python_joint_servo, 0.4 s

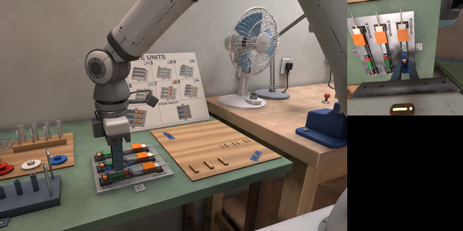R joints -50 25 107 0 48 136, 387 385 892, 0 0 -100, -100 -6 0, 18. Torso joints 417. Camera -95 420 1172, 89 -32 -33, -34 -94 0
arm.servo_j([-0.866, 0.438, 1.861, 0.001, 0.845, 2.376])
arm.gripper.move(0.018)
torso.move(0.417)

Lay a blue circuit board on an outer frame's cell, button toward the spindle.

arm.servo_j([-0.866, 0.440, 1.867, 0.001, 0.837, 2.374])
arm.gripper.move(0.000)
